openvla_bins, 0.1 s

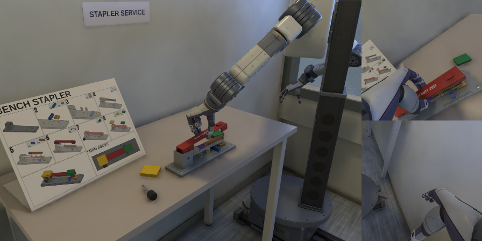R 710 -124 1961, 0 93 38, -98 -7 16, 96, tips 15 -12 123, 21 106 124, 4 106 125, -13 107 122, -28 104 102. L 76 44 1053, 4 90 44, 73 28 -63, 27, tips 14 -24 124, 23 -66 125, 6 -66 125, -10 -43 56, -22 -41 51. Base. Camera 1339, 0 -93 -38

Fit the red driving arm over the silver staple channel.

128 128 128 128 128 128 255 128 128 128 128 128 128 128 128 128 128 128 128 128 128 128 128 130 129 128 131 129 34 128 128 128 128 128 128 128 128 128 128 128 128 128 128 128 128 128 128
